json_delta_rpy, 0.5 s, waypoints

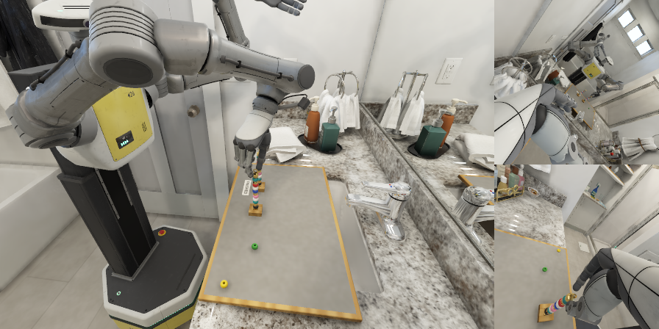R 601 -122 166, 0 1 -100, -40 -92 -1, 10, tips 16 32 134, 16 69 135, 7 47 80, -11 43 71. L 609 230 551, 50 -85 -19, -77 -53 35, 104, tips 9 10 133, 25 -112 135, 7 -113 135, -11 -113 131. Base. Camera 716 -609 512, -23 80 -55, 97 26 -2

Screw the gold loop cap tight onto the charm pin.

{"right": {"position": {"x": 2.0, "y": -1.5, "z": 1.2}, "rotation": {"roll": -0.3, "pitch": -0.4, "yaw": 64.2}, "grip": 0.10, "thumb": {"thumb_x": -0.3, "thumb_y": -0.2, "thumb_z": -0.1}, "index": {"index_x": -0.3, "index_y": 0.1, "index_z": 0.2}, "middle": {"middle_x": 0.0, "middle_y": 0.3, "middle_z": -0.6}, "ring": {"ring_x": 0.0, "ring_y": 0.0, "ring_z": 0.1}}, "left": {"position": {"x": 0.3, "y": -0.5, "z": -0.2}, "rotation": {"roll": 0.1, "pitch": 0.0, "yaw": 0.0}}, "base": {"forward": -0.3, "left": 0.0, "turn_left": 0.0}}
